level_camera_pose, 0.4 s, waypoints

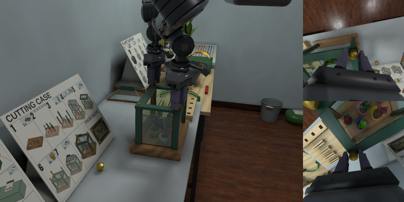R 20 360 1113, 0 100 0, -59 0 -81, 33. L 101 361 857, 0 100 0, -57 0 -82, 33. Base. Camera 571, 1 38 93, 100 -3 0
R505590528500600500441500419033 L525590464500600500443500418033 B500500500

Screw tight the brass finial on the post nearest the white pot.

R505590528500600500440500420000 L525590464500600500443500418000
